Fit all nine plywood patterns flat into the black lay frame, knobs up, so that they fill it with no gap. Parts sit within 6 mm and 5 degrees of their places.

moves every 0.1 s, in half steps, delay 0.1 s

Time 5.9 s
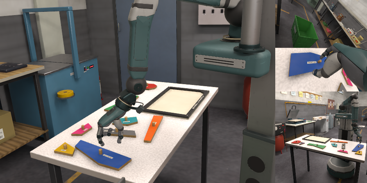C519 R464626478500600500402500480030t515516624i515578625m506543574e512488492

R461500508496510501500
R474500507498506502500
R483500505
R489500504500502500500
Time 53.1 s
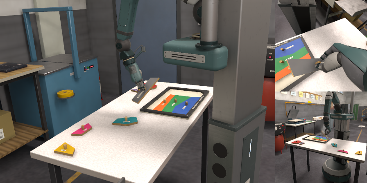C519 R502607586531586541515539409001t517537624i516560626m506545563e506471573

R548520573454466494500
R542528564459476500500
R534532552469484502500
R522532533481492502500
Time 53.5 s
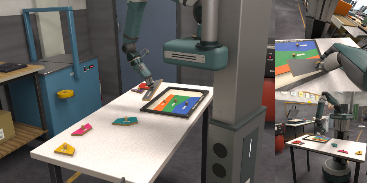C519 R512613600526594519533510406001t517537624i516560626m506545563e512482589

R513526517491498502500t500510497i501489496
R505520505
R500512502500500500500
hold
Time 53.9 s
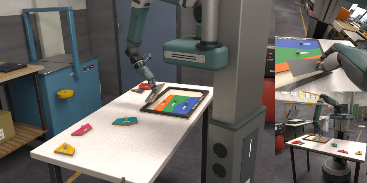C519 R514618603526595515534506406001t516537624i516560625m506545563e513487593

hold
hold
hold
hold
R502508500498500500500
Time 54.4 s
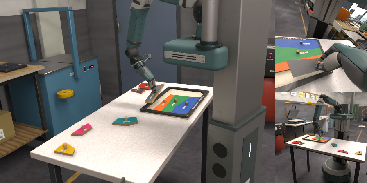C519 R513618603526595516534506406001t516537624i516560625m506545563e512487593

R506518501
R505530503498500500500
R504536503
R498530502
